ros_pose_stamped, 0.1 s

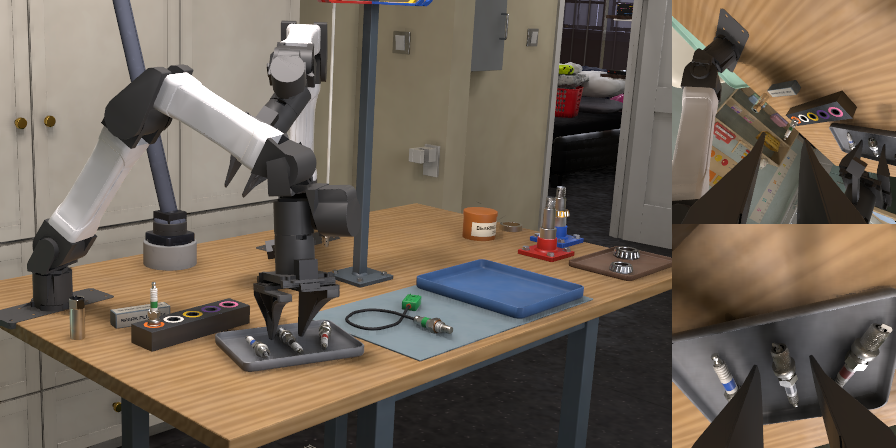R 450 -166 23, 16 -9 -98, 43 91 -1, 44. L 212 -34 188, -3 -72 -69, 86 33 -39, 33. Camera 1371 -1184 514, -62 75 -23, 77 64 4
right_pose: {position: {x: 0.4502, y: -0.1656, z: 0.0234}, orientation: {x: 0.216, y: 0.972, z: -0.026, w: 0.088}}
right_gripper: {position: 0.0443}
left_pose: {position: {x: 0.2124, y: -0.0338, z: 0.1879}, orientation: {x: 0.460, y: 0.796, z: -0.349, w: 0.182}}
left_gripper: {position: 0.0328}

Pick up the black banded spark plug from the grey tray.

right_pose: {position: {x: 0.4504, y: -0.1655, z: 0.0182}, orientation: {x: 0.216, y: 0.972, z: -0.025, w: 0.089}}
left_pose: {position: {x: 0.2126, y: -0.0336, z: 0.1879}, orientation: {x: 0.459, y: 0.797, z: -0.348, w: 0.183}}
